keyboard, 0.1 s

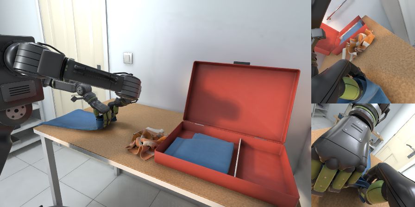R -252 453 1027, -20 98 6, -83 -21 51, 0, tips 17 46 121, 22 61 126, 3 59 125, -12 54 122, -27 56 109. L -280 454 927, 10 99 -3, -93 10 36, 0, tips 14 -47 121, 21 -59 126, 4 -57 125, -13 -52 122, -27 -53 109. Base. Camera 501, 1 33 95, 100 -4 0

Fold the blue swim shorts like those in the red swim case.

R> d11 s6 L> d11 r1 s6 l1
